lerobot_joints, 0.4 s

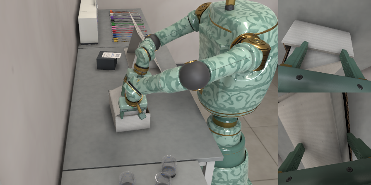R joints 65 17 -71 104 89 -124 25, 466 -32 106, 26 2 -96, -96 -5 -26, 92. L joints 104 35 -124 96 124 -45 -29, 496 112 91, 3 -43 -90, 100 6 0, 69. Torso joints 327. Base. Camera 630 1191 856, -13 -85 -51, -99 15 1
{"right_j1.pos": 64.5, "right_j2.pos": 17.2, "right_j3.pos": -70.8, "right_j4.pos": 104.3, "right_j5.pos": 89.3, "right_j6.pos": -123.7, "right_j7.pos": 24.7, "right_grip.pos": 83, "left_j1.pos": 104.1, "left_j2.pos": 34.7, "left_j3.pos": -123.8, "left_j4.pos": 95.8, "left_j5.pos": 123.7, "left_j6.pos": -44.6, "left_j7.pos": -29.3, "left_grip.pos": 63, "t1.pos": 327.5, "forward.pos": 0.0, "left.pos": 0.0, "turn_left.pos": 0.0}

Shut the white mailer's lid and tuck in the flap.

{"right_j1.pos": 63.7, "right_j2.pos": 16.7, "right_j3.pos": -69.9, "right_j4.pos": 103.2, "right_j5.pos": 89.4, "right_j6.pos": -124.4, "right_j7.pos": 23.9, "right_grip.pos": 83, "left_j1.pos": 103.6, "left_j2.pos": 34.2, "left_j3.pos": -124.1, "left_j4.pos": 95.4, "left_j5.pos": 123.4, "left_j6.pos": -44.3, "left_j7.pos": -29.2, "left_grip.pos": 63, "t1.pos": 328.3, "forward.pos": 0.0, "left.pos": 0.1, "turn_left.pos": 0.0}
